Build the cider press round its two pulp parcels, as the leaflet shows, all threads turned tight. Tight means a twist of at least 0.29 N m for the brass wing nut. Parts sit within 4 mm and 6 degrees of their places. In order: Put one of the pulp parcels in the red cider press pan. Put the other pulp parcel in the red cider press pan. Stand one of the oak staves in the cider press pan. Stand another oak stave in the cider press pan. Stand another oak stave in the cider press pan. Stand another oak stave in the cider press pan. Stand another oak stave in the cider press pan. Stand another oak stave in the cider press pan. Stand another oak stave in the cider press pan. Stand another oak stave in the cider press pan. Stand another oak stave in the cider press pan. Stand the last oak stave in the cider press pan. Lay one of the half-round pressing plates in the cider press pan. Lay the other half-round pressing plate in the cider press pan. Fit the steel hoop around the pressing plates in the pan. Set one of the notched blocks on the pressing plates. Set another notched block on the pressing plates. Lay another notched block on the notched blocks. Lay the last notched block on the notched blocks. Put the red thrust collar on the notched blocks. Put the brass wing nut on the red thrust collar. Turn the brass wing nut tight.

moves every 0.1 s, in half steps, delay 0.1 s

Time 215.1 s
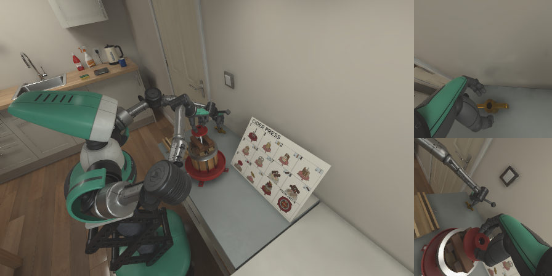C540 R475632432501600500547499588032t516524624i524571625m506571625r490542556l478542551e464596326 L499692513500600499468499405054t515488624i524419625m506419625r490460566l478461560e410618493

R498510499
R498508499
R498508499
R500508500
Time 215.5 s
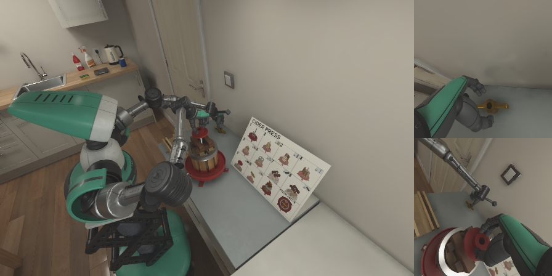C540 R475635432501600500547499588032t516524624i524571625m506571625r490542556l478542551e465597325 L499692513500600499468499405054t515488624i524419625m506419625r490460566l478461560e410618493

R500510500
R498510499
R498510499
R498510499
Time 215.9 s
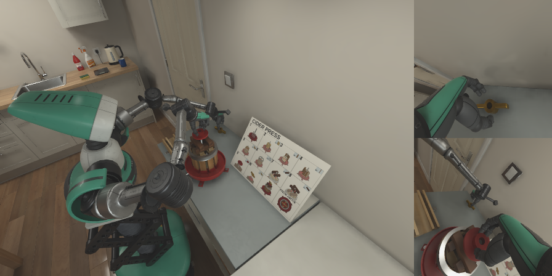C540 R475637432501600500547499588032t516524624i524571625m506571625r490542556l478542551e465598325 L499692513500600499468499405054t515488624i524419625m506419625r490460566l478461560e410618493

R498510499
R498508499
R500508500
R500508500
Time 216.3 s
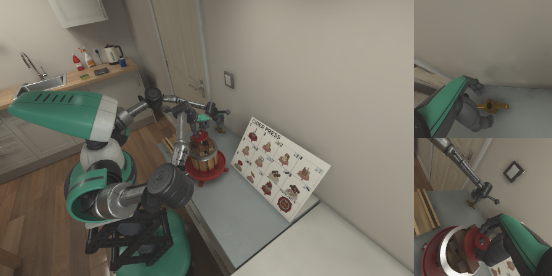C540 R475640432501600500547499588032t516524624i524571625m506571625r490542556l478542551e466599325 L499692513500600499468499405054t515488624i524419625m506419625r490460566l478461560e410618493

R498510499
R498508499
R498510499
R500508500
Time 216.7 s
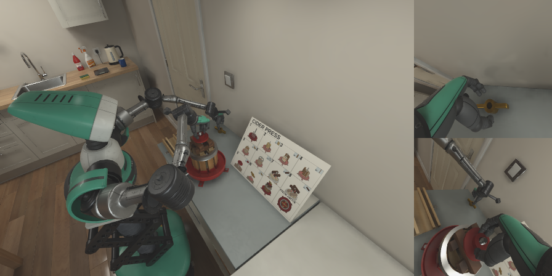C540 R475642432501600500547499588032t516524624i524571625m506571625r490542556l478542551e466599325 L499692513500600499468499405054t515488624i524419625m506419625r490460566l478461560e410618493

R500508500
hold
hold
R498500499t501515496i498492498m500492497 L497520503500504500500
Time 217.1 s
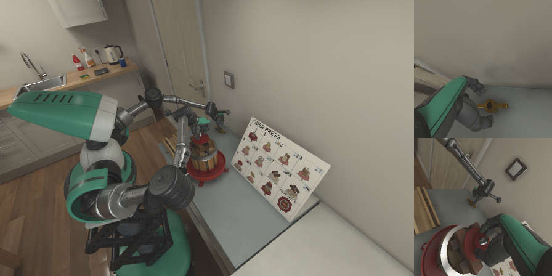C540 R475644432501600500547499588032t516524624i524570625m506571625r490542556l478542551e466600325 L499691513500600499468499405054t515488624i524419625m506419625r490460566l478461560e410618493

R498504499t500506499i499497499m500497499 L494542506500508500500t500496500i500503500m500503500
Rt500499500i500501500m500501500 L494550506500508500500t500490500i500508500m500508500
Rt500499500 L497540503t500487500i500512500m500512500
Rt500499500i500502500m500502500 L500524500t500489500i500512500m500512500e506506495
